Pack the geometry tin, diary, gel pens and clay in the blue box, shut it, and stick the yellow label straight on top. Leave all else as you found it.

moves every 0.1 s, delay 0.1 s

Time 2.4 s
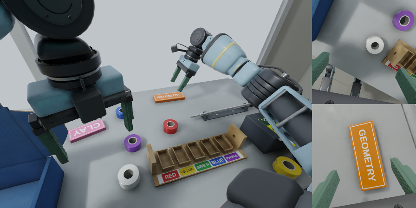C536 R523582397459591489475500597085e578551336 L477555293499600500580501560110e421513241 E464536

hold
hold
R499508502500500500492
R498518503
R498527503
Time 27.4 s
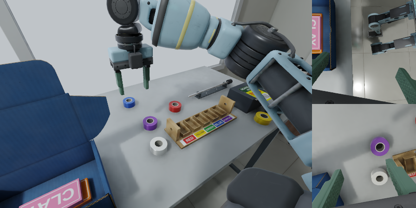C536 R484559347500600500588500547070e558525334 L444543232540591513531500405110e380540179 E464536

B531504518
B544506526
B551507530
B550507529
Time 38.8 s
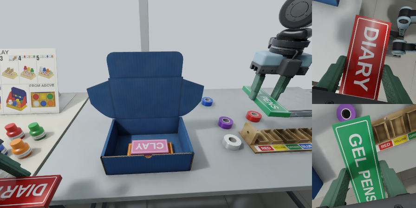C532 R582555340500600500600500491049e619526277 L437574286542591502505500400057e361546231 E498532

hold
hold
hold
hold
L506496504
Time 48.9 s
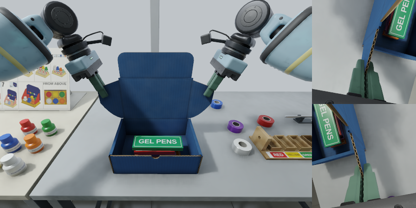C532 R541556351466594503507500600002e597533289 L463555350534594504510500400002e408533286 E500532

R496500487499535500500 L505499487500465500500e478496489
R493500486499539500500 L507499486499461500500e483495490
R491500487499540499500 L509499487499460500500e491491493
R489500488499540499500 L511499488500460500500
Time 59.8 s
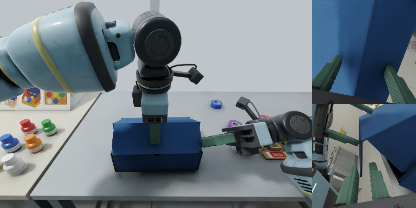C532 R530566311402513486499571570018e615598259 L502562319500599514501514401070e429522289 E500532

R517499535489506481500
R513502549485509476500
R508504557483512472500
R499506558482516470500
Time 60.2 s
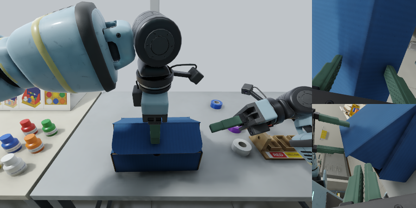C532 R538566326407536491525578558005e617584269 L502562319500599514501514401070e429522289 E500532

R485507554482519470500
R470507547484519473500
R458508539487517477500
R451509530490515481500
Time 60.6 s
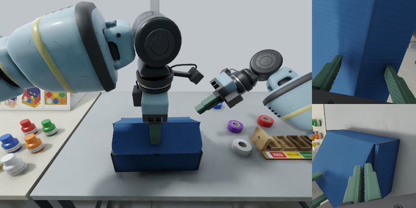C532 R532568349430571498568568526005e601563287 L502562319500599514501514401070e429522289 E500532

R449511522492513485500
R452515516495509490500
R463522509497505494500
R478529502e486508501
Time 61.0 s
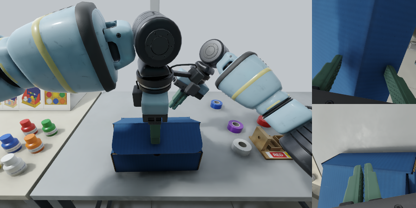C532 R512573359448585499585552504005e576551296 L503562319500599514502514401070e429522289 E500532

R490530498500501500500
R497525497
R498516497
R499508499
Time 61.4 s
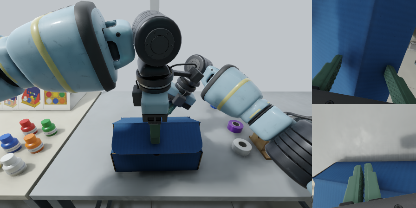C532 R506584359450587499587550501005e573556296 L502562319500599514502514401070e429522289 E500532

hold
hold
R499500498500498500500 L501503506499499500500
R499500496500497500500 L501506511498498500500
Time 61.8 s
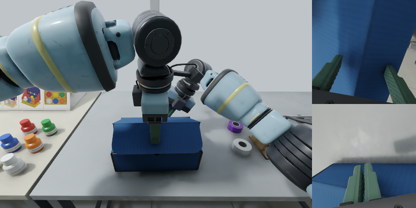C532 R506586358450586499586550501005e574558295 L502562319500599514502514401070e429522289 E500532

L501509515498498500500e506504502
L501510517498499500500e507504502
L501511517497499500500
L501512516
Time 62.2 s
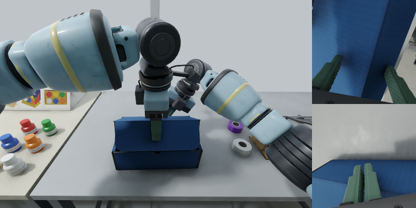C532 R506586358450586498586550503005e574558295 L503565324499599510504510401071e432523290 E500532

L501513509505500499500
L501515502512500500500
L501514498514500500500
L501512498511500500500
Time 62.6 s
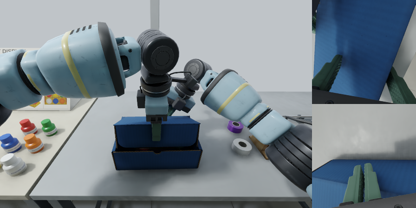C532 R506586358450586498586550503005e574558295 L503570328499599515504515401070e432526291 E500532

L501509497503500500500
L500506495495500499509
L500506493491500499500
L500506492491500500516
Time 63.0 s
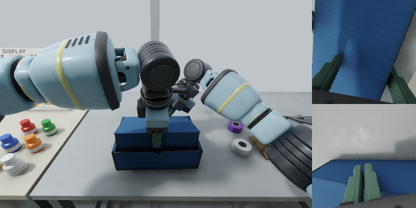C532 R506586358450586498586550503005e574558295 L503573326499598522504522402075e430527291 E500532

L500507491493500500500
L501507493494500500508e502503501
L501508494494500500500e503502501
L500509497495500500500
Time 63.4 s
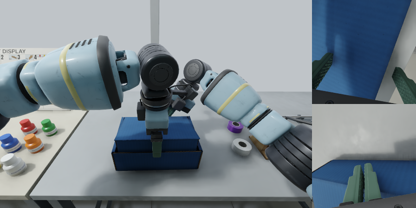C532 R506587357450586498586550503005e574558295 L503576323499599512504512401100e430529291 E500532

L500510497495500500500
L500510498496500500500
L500510498
L500509499
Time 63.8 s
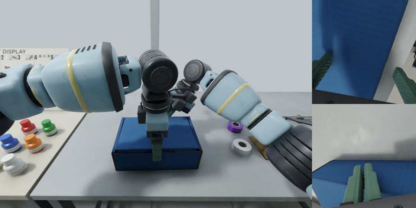C532 R506587357450586498586550503005e574558295 L503579322500600507504507400100e431530292 E500532

L500506499
hold
hold
E491499
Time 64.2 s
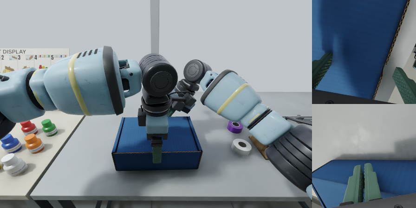C532 R506587357450586498586550503005e574558295 L503580322500600507504507400100e431531292 E500532

E468498
E436496
E408495
E395494
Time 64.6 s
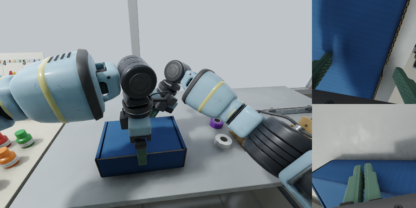C532 R484587356451586490585550517005e562558306 L488580321498600507521507402100e421532279 E491531

E402494
L501504499498500499500 E428495
hold
hold
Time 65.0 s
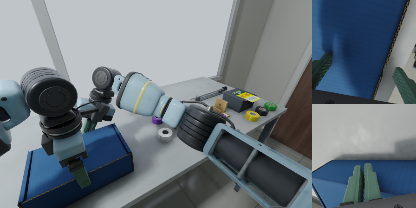C530 R437587339458586472571550549005e528559322 L453581308496600506557507418100e408532243 E468530

hold
hold
hold
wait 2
R499493502 L501497499
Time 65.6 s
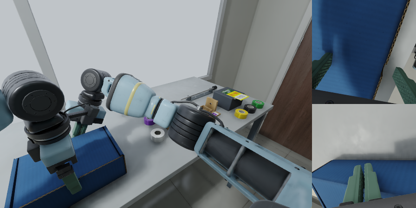C530 R433588336459586470570550551005e524559323 L451581306496600506559507420100e408532240 E466530

R498485505501499500540 L500489499
R500479511505496501540 L496480499499500498500
R506478519510494502540 L490475498500500497500
R516481532516491502539 L477472497500500495500
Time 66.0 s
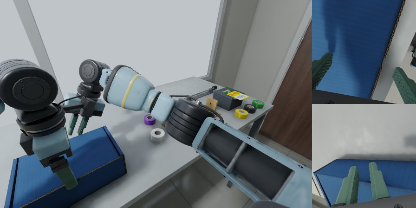C530 R433581340460587473567548556026e523554322 L450575305498600504559505420100e408530240 E466530

R527485542519488502500 L465470496500500493500e483493481
R536487545520487502500 L457473496502500491500e479494476
R542488542521486501500 L453477497504500491500
R547490537521486500500e544497516 L453480498505500493500
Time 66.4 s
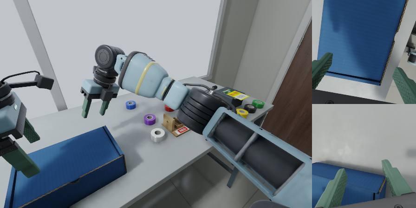C530 R446574358459591492553531579058e531549327 L434562303509599507560500420100e401527231 E466530

R551493531520487499500 L456484498504500495500
R554494526519488499500 L468488498503500497500
R556495521518488498500 L481493499
R557495517517488497500 L492497499500500500500
